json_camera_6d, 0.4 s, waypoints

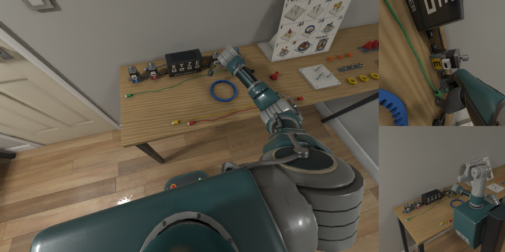R 238 -349 755, 58 16 80, -33 -85 41, 4, tips 15 32 124, 16 59 126, 6 44 65, -10 42 58, -22 41 52. Base. Camera 563, 0 -42 -91
{"arm": {"position": [0.238, -0.349, 0.755], "rotation": [-0.743, 0.499, 0.445, -0.325, -0.851, 0.412], "gripper": 0.004, "thumb": [0.015, 0.032, 0.124], "index": [0.016, 0.059, 0.126], "middle": [0.006, 0.044, 0.065], "ring": [-0.010, 0.042, 0.058], "little": [-0.022, 0.041, 0.052]}, "base": [0.000, 0.000, 0.000]}

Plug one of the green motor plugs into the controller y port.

{"arm": {"position": [0.223, -0.371, 0.687], "rotation": [-0.661, 0.651, 0.372, -0.542, -0.758, 0.363], "gripper": 0.000, "thumb": [0.016, 0.042, 0.122], "index": [0.017, 0.049, 0.122], "middle": [0.006, 0.045, 0.064], "ring": [-0.010, 0.043, 0.056], "little": [-0.022, 0.042, 0.051]}, "base": [0.000, 0.000, 0.000]}
